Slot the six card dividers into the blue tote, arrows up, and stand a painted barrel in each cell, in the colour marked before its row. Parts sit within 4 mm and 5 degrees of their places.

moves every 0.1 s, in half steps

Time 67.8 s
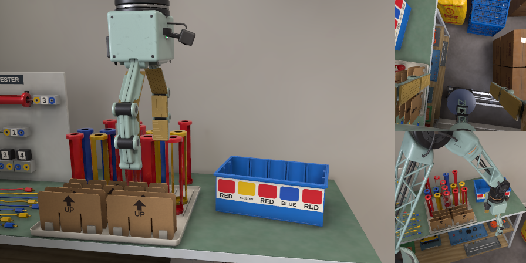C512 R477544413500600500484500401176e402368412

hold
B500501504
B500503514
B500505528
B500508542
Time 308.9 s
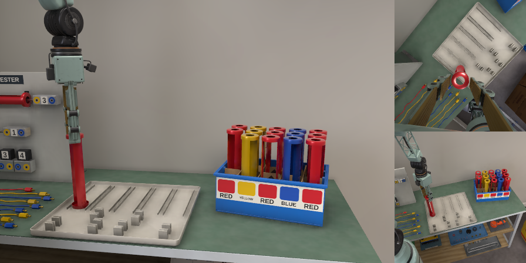C512 R401562538500600500542500409057e372370499

hold
hold
R500498500
R500486500500500500493
R500468500500500500504
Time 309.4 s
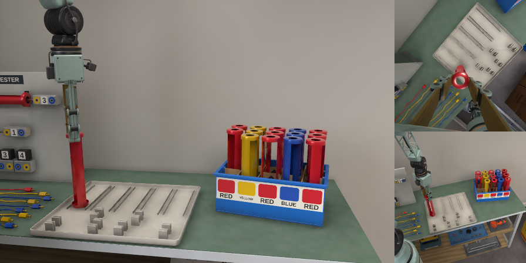C512 R401561538500600500542500409053e372370499

R500438500
R500412500
R504394498
R513392500
R526396500
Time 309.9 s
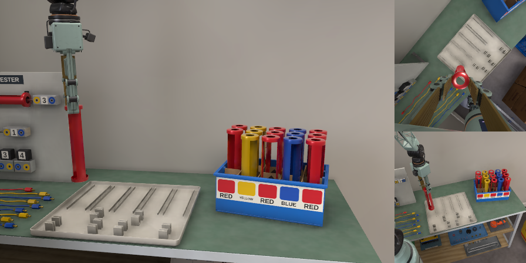C512 R402537538500600500542500409053e360359482

R538408499
R555434497
R571462496
R588484497
R602496495
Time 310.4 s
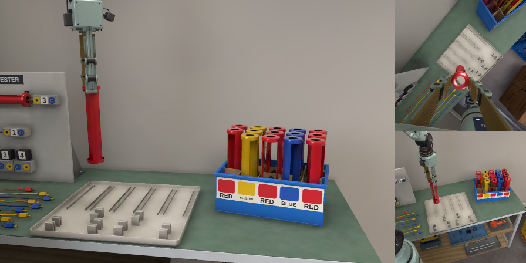C512 R417524538498600500542501409053e361357474

R610500494
R615502495
R615502492
R616502493
R615500492
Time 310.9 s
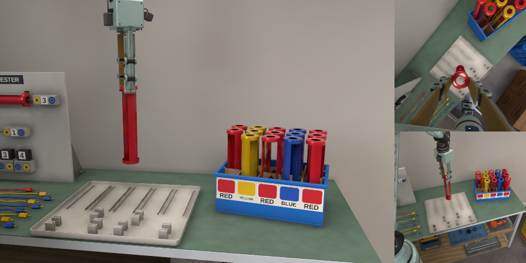C512 R449524536498600500542501409053e378364478

R615500495
R615502495
R615502495
R613502494
R615500495
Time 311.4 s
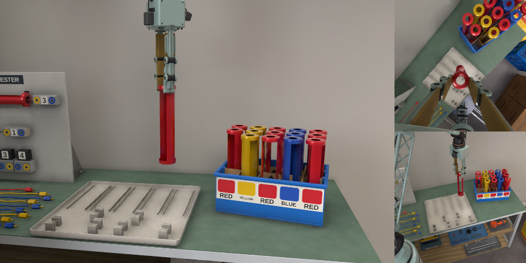C512 R478524534498600500542501409053e396373481

R616502493
R616502493
R613502494
R613502494
R608502494
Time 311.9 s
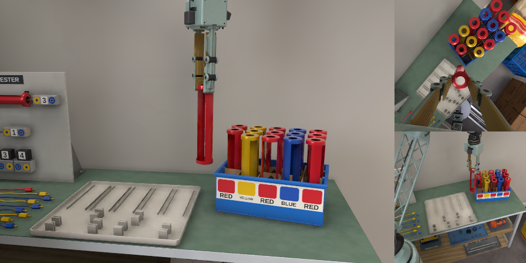C512 R507524533498600500542501409053e414385482

R599504496
R578506497
R557512498
R531516499
R513516500
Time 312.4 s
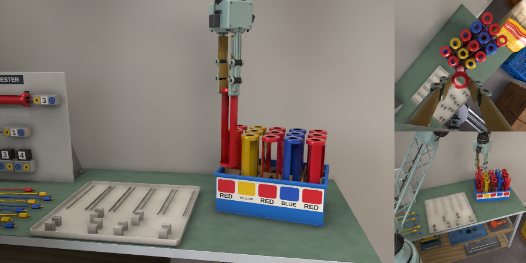C512 R523526532499600500542500409053e426396483

R502512501
R500506503
hold
R500502500
hold
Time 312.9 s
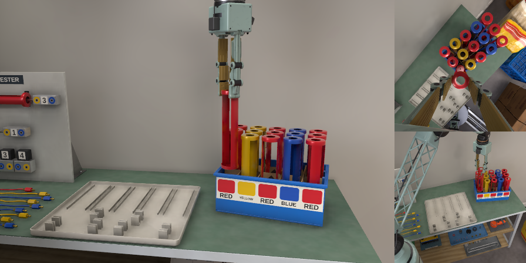C512 R523528532500600500542500409053e426396484

hold
hold
R498502499
R498508499
R498516499
R500524500
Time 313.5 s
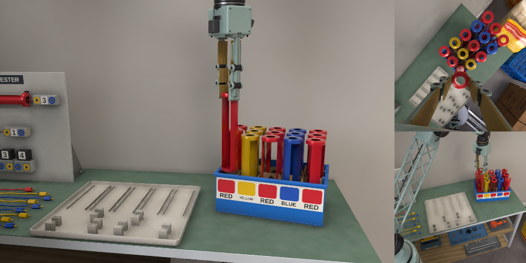C512 R523530532500600500542500409053e427396484

R500536500
R500548500
R500566500
R500578500
R500586500
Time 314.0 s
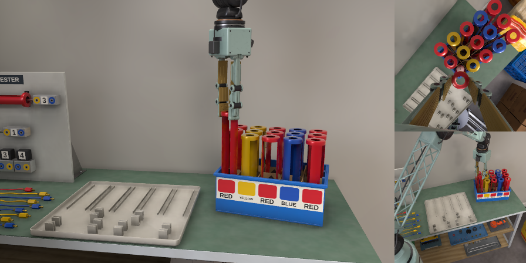C512 R523547532499600500542500409053e431402486

R500582500
R500564500
R500548500
R497530500
R500522500501500498516
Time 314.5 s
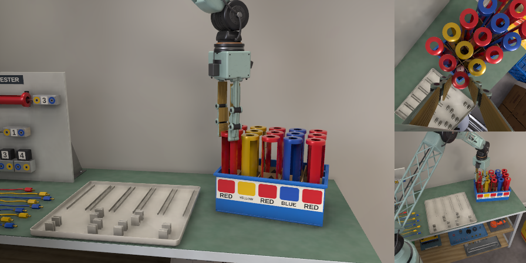C512 R523561532500600500542500409053e436408488

R500512500
hold
hold
hold
hold
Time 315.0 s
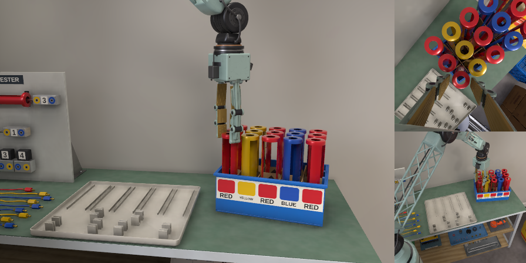C512 R523561532500600500542500409069e436409488

hold
hold
hold
hold
hold
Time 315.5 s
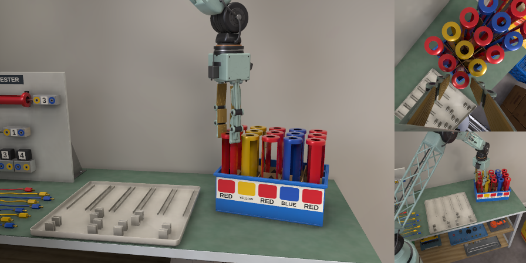C512 R523561532500600500542500409069e436409488

hold
hold
hold
hold
hold
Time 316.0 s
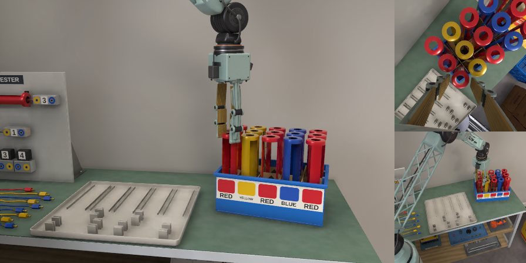C512 R523561532500600500542500409069e436409488

hold
hold
hold
hold
R500488500
R500472500
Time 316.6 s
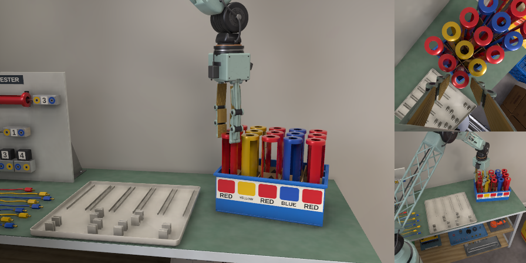C512 R523561532500600500542500409069e436408488

R500444500
R497422498
R488406493
R473406486
R454420477
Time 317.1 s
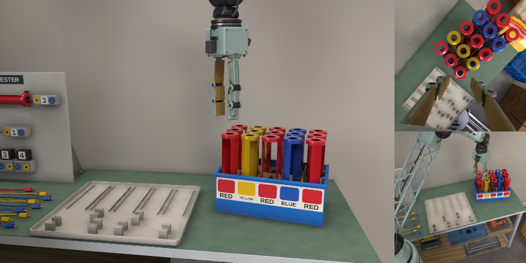C512 R520541531501600501542500409069e428398484

R436434468
R422450460
R418462459
R428474465
R444480472
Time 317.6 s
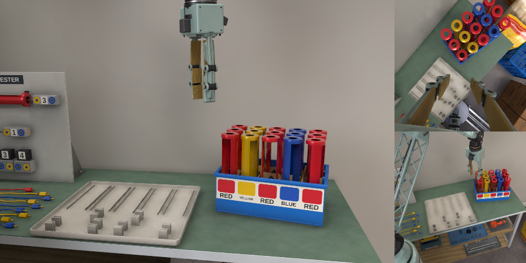C512 R502528521502600501542500409069e411380476

R463488482
R479494489
R491498495
R495500496
hold
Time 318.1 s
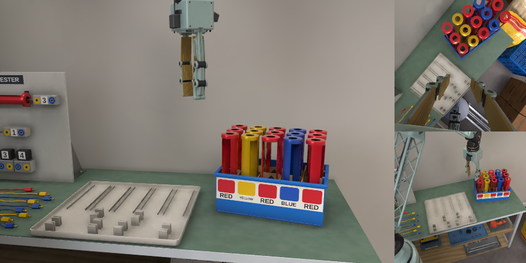C512 R496527518501600501542500409069e407377474

hold
hold
hold
hold
hold
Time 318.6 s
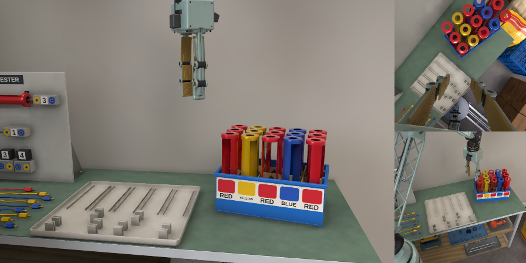C512 R496527518500600500542500409069e408377474

hold
hold
hold
hold
hold
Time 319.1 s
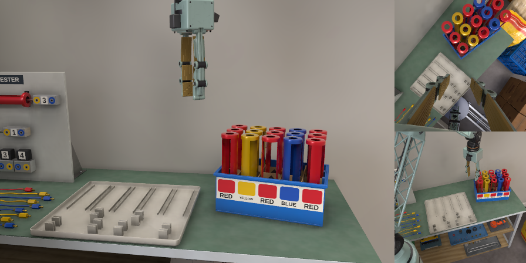C512 R496527518500600500542500409069e408377474

done
